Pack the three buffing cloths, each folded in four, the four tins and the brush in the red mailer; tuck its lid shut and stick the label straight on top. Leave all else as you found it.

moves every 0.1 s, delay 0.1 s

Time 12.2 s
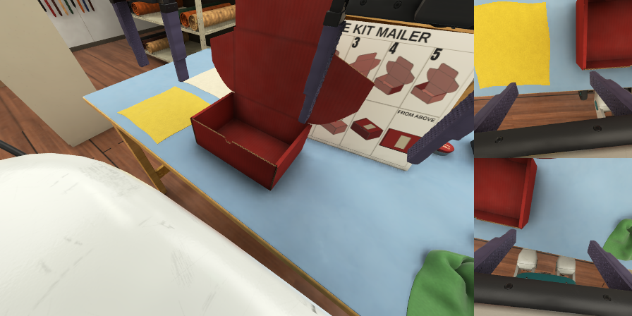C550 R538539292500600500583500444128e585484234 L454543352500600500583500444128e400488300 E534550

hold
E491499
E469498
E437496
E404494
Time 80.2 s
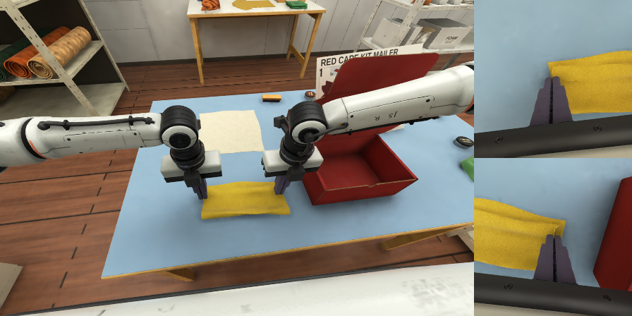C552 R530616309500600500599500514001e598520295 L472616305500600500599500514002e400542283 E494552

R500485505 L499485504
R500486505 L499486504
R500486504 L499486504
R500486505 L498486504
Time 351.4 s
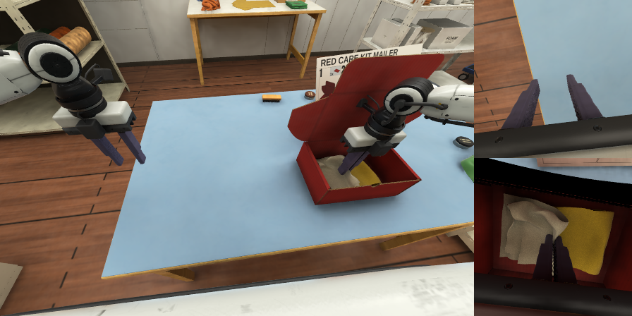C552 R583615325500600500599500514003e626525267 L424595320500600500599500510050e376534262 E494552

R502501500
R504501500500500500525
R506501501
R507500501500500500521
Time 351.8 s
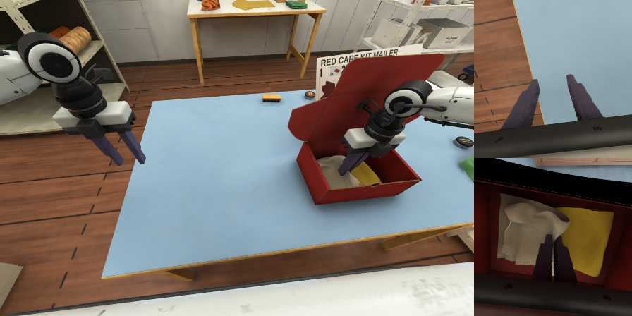C552 R585616325500600500599500514024e626525267 L424595320500600500599500510050e376534262 E494552

R506499501
R505498501
R503497500
R501496500
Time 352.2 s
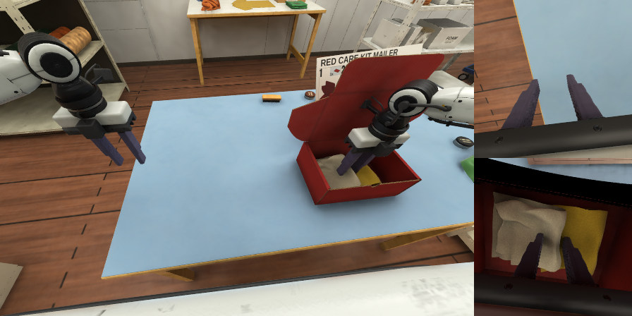C552 R587615326500600500599500514034e627526265 L424595320500600500599500510050e376534262 E494552

hold
hold
hold
R500493500
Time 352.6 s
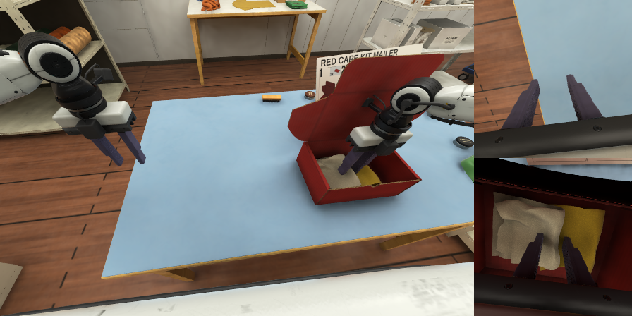C552 R587614326500600500599500514034e627525265 L424595320500600500599500510050e376534262 E494552

R500484500
R500475500
R500470499
R498469499
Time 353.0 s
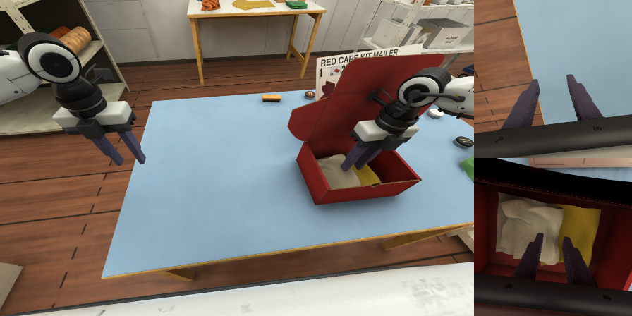C552 R587606326500600500599500514034e628524263 L424595320500600500599500510050e376534262 E494552

R497471498499501500500
R493471495499503500500
R490471492500504500500
R488472490500504499500e500490497
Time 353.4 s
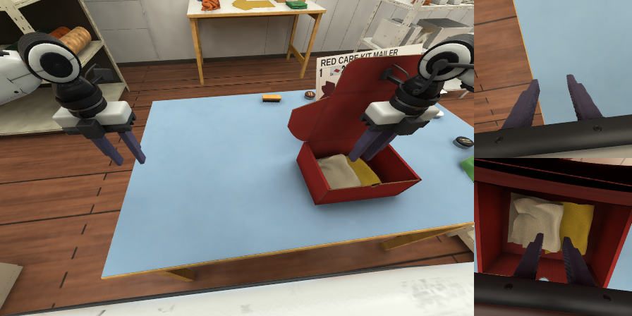C552 R585593324500600500599500511034e628522262 L424595320500600500599500510050e376534262 E494552

R487475491500504500500
R489481493499503500500
R493488494499502500500
hold
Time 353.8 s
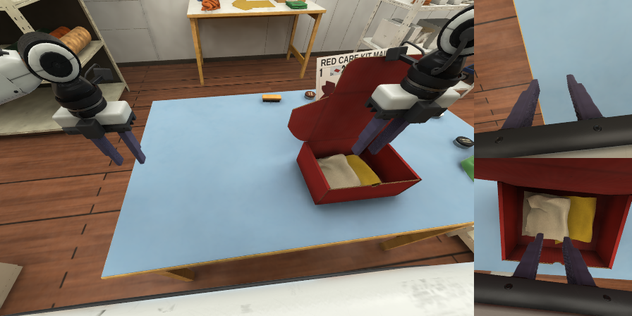C552 R580583320500600500600500506034e628518262 L424595320500600500599500510050e376534262 E494552

R499499499
R500500500
hold
L501500501
L507500505501503500500
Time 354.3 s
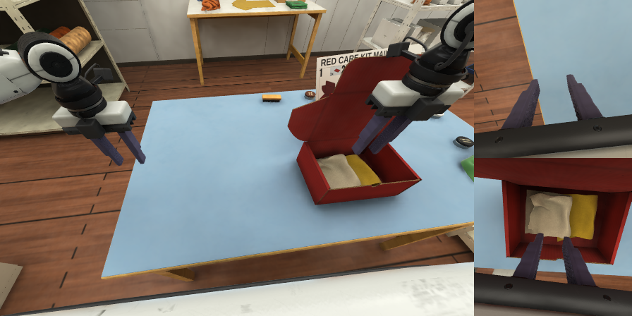C552 R580582320500600500600500505034e628518262 L424595320500600500599500510050e376534263 E494552

L514501510502507501500
L520502514502510501500
L523502516502511501500e516496519
L525502518503513502500
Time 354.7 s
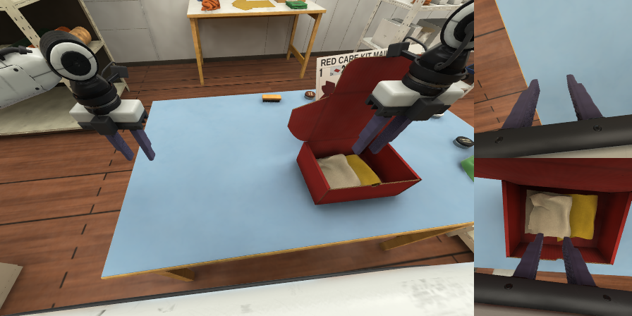C552 R580582320500600500600500505034e628518262 L432595325499600502600501497050e382533269 E494552

L527502519504514502503
L529502521504515502500
L531502522503515502500
L532503523504515502500
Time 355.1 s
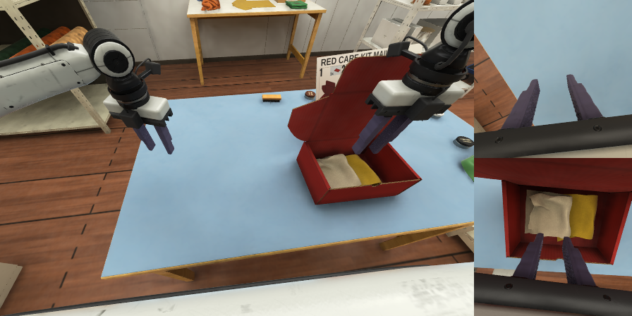C552 R580582320500600500600500505034e628518262 L445596335497600508597505475050e392533278 E494552

L533503523504516501500
L534502524504517501500
L535502524504517502500
L534503524505517502500
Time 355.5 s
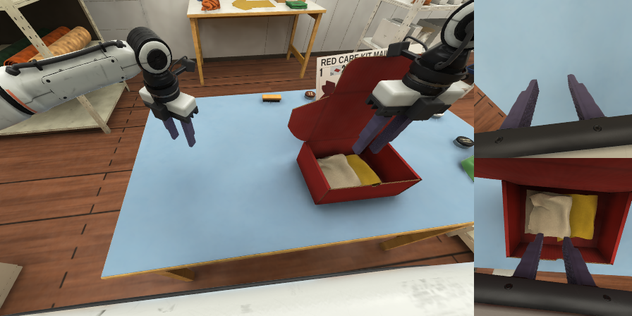C552 R580582320500600500600500505034e628518262 L460597345497599514587510452053e405534287 E494552

L534503523505517502500e529497512
L533503523504516502503
L532501523504515502500
L530502522504515501500
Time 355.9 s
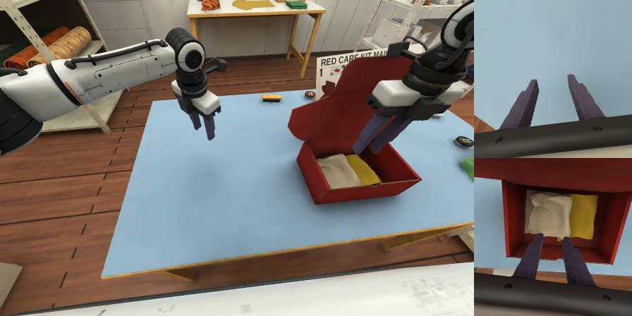C552 R580582320500600500600500505034e628518262 L474598355498598520572515432053e419533292 E494552

L529502520504514501500
L527502518504513501500
L524501517503512501500
L521501515503510501500
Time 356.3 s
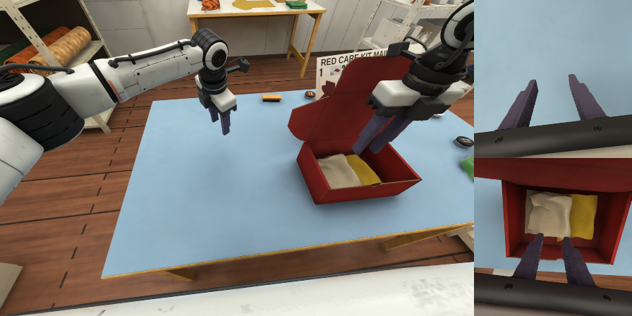C552 R580582320500600500600500505034e628518262 L486599363500597524557520420056e432534294 E494552

L518501512503508501500
L510501507502505500500
hold
hold
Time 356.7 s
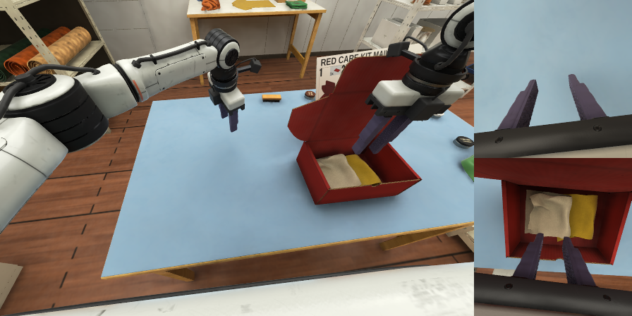C552 R580582320500600500600500505034e628518262 L490600367502596526550522416056e438535294 E494552

hold
hold
L499500500
B500500499
R501500499 L499500501 B500500498
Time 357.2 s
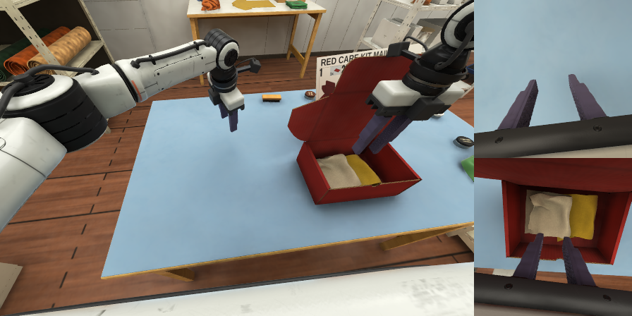C552 R580582320500600500600500505034e628518262 L490600367502596527550522416056e437535294 E494552

R502500499500501500500 L499500501 B499500497
R502500499 L498500500 B499500496
L497499500500499500500 B499500496
R501500499 L496500501 B499500495
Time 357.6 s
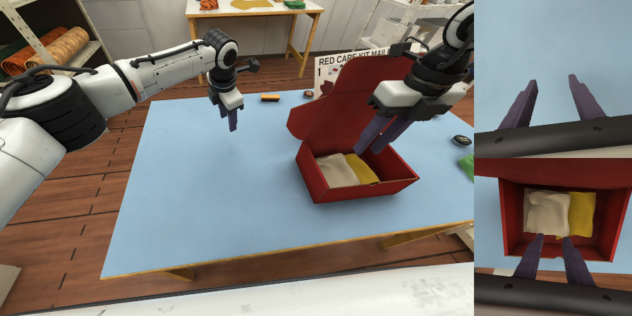C552 R580582319500600500600500505034e628519261 L490600367502596527550522416056e437535294 E494552

R501500499 L495500501500499500500 B499500494
R502500499 L495500501 B499500493
R501500499500501500500 L494500501500499501500 B499500492
R501500499 L493500501500498500500 B499500492
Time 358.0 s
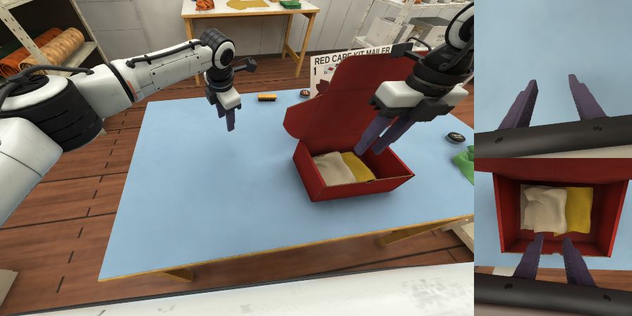C552 R581582319500600500600500504034e629519260 L487599367501596527551522417056e436535294 E494552

R501500499 L492500501500498500500 B498500491
R501500499 L491500501 B498500490
R502500498 L490500500500498500500e494496501 B498500489
L489500501 B498500489
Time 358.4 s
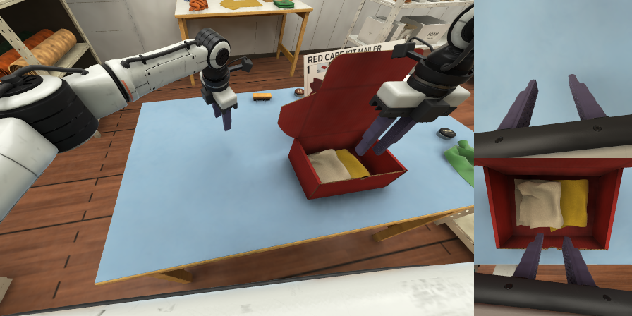C552 R581582319500600500600500504034e629519259 L484600368501596526553522418056e433534294 E494552

R501500499 L489500501500498500500 B498500488
R501500499500501500500 L488500500500498500500 B498500487
R502500499 L488500500500498500500 B498500486
L486500501500497500500 B497500486
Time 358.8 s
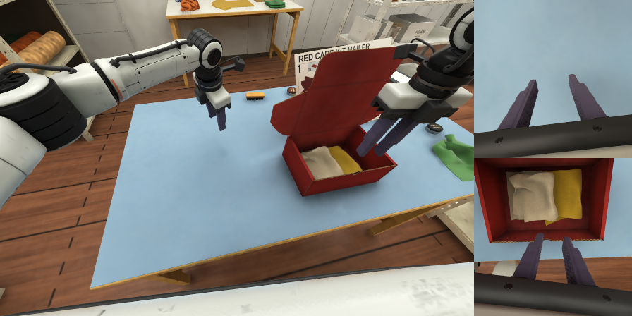C552 R582582318500600500600500503034e629520258 L479600368500596527556522420056e429534294 E494552

R501500499 L485500501500497500500 B497500485
L485500500500497500500 B497500484
R501500499 L484500500500497500500 B497500484
L483500500499497500500 B497500483
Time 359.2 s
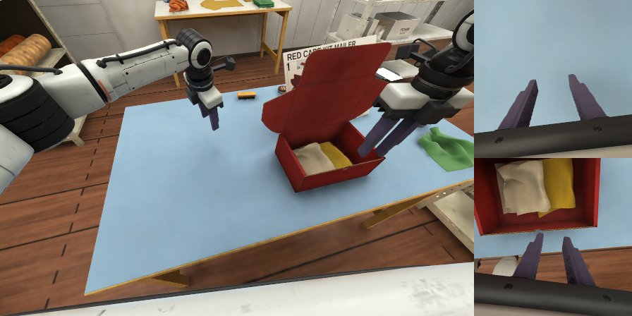C552 R583582318500600500600500503034e630520258 L472600368499596527560522423056e424534293 E494552

R501499499 L482500500499497500500 B497500483
R501500499500501500500 L482500499500497500500 B497500482
R501500499 L481500499500497500500 B497500481
R501500499 L481500499500497500500 B497500481
